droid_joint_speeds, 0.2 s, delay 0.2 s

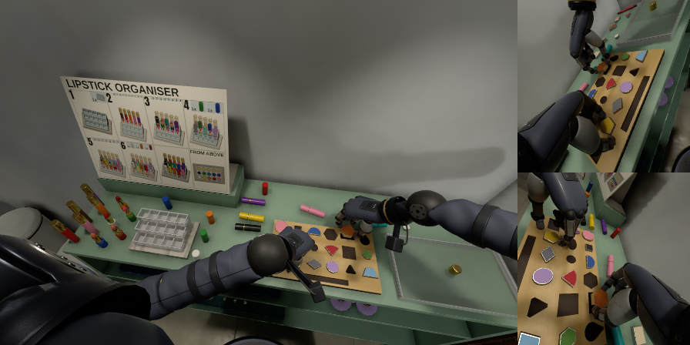R joints 82 34 -115 91 102 -27 -30, 514 -65 39, 0 0 -100, 26 97 0, 18, tips 15 24 125, 15 69 125, 6 45 66, -10 42 59, -22 41 53. L joints 4 19 -46 126 -2 -82 32, 375 39 30, -1 0 -100, -94 33 1, 24, tips 15 -20 124, 15 -74 126, 6 -44 74, -10 -40 66, -22 -39 59. Torso joints 754. Base. Camera 121 32 643, 60 27 -75, 41 -91 0

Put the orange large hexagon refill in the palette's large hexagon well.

[-0.03, -0.12, -0.07, 0.00, -0.12, 0.09, 0.15, 0.97, 0.000, 0.000, 0.000, 0.000, 0.000, 0.000, 0.000, 0.000, 0.000, 0.000, 0.000, 0.000, 0.000, 0.000, 0.000, -0.01, 0.00, -0.01, -0.02, -0.02, 0.04, 0.01, 0.75, 0.000, 0.000, 0.000, 0.000, 0.000, 0.000, 0.000, 0.000, 0.000, 0.000, 0.000, 0.000, 0.000, 0.000, 0.000, 0.011, 0.000, 0.000, 0.00]
